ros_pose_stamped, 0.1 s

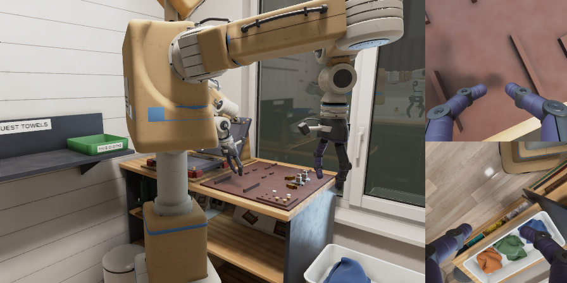R 323 -331 1091, 0 0 -100, 17 99 0, 61, tips 0 -39 146, 0 38 147. L 343 243 938, 37 5 -93, 13 -99 0, 22, tips 0 19 146, 0 -19 146. Base. Camera -159 -851 1310, 33 93 -19, 94 -33 0
right_pose: {position: {x: 0.3231, y: -0.3314, z: 1.0911}, orientation: {x: -0.085, y: -0.996, z: 0.000, w: 0.000}}
right_gripper: {position: 0.0608}
right_thumb: {thumb_x: 0.0000, thumb_y: -0.0389, thumb_z: 0.1463}
right_index: {index_x: 0.0000, index_y: 0.0385, index_z: 0.1469}
left_pose: {position: {x: 0.3430, y: 0.2426, z: 0.9379}, orientation: {x: -0.980, y: -0.064, z: -0.188, w: 0.013}}
left_gripper: {position: 0.0222}
left_thumb: {thumb_x: 0.0000, thumb_y: 0.0195, thumb_z: 0.1461}
left_index: {index_x: 0.0000, index_y: -0.0193, index_z: 0.1464}
base: {forward: 0.0000, left: 0.0000, turn_left: 0.000}

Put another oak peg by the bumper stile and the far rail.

right_pose: {position: {x: 0.3233, y: -0.3313, z: 1.0910}, orientation: {x: -0.085, y: -0.996, z: 0.000, w: 0.001}}
right_gripper: {position: 0.0606}
right_index: {index_x: 0.0000, index_y: 0.0388, index_z: 0.1469}
left_pose: {position: {x: 0.3660, y: 0.1800, z: 0.9356}, orientation: {x: -0.981, y: 0.051, z: -0.187, w: -0.013}}
left_thumb: {thumb_x: 0.0000, thumb_y: 0.0194, thumb_z: 0.1455}
left_index: {index_x: 0.0000, index_y: -0.0194, index_z: 0.1463}
